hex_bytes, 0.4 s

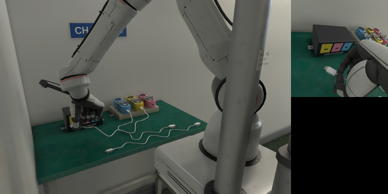R -276 388 771, -23 97 4, 20 0 98, 0, tips 24 58 154, 26 77 156, 9 62 98, -14 58 87, -30 57 79. Base. Camera 460, 0 31 95, 100 1 0

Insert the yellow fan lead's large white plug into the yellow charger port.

86084F79675B8CAB57FF78008008008008008008008008007F57FE80D7F9801810800800800
